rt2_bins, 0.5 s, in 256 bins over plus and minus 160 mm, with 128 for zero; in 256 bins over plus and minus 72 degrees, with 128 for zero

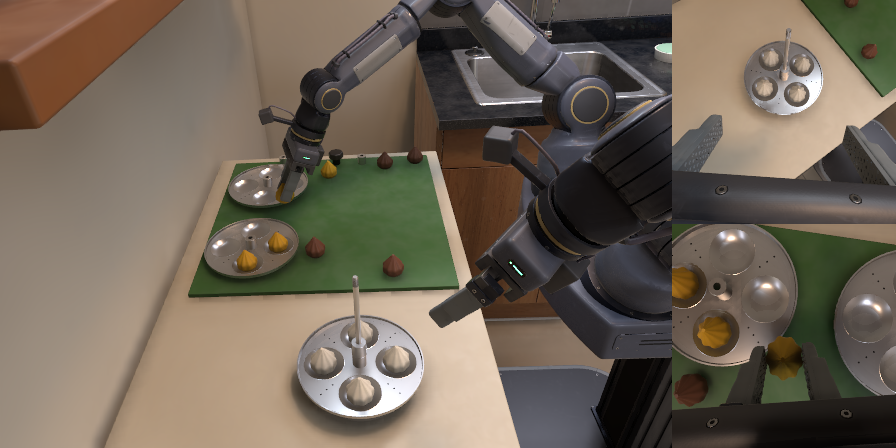R 654 -140 93, 42 11 -90, 25 -97 0, 32. L 382 370 283, 44 -36 -82, -64 -77 0, 110. Base. Camera 496 783 659, 5 -81 -58, -100 -2 -6

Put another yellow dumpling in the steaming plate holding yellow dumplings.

0 175 157 128 128 128 134 184 128 128 128 128 128 128 0 128 128 128
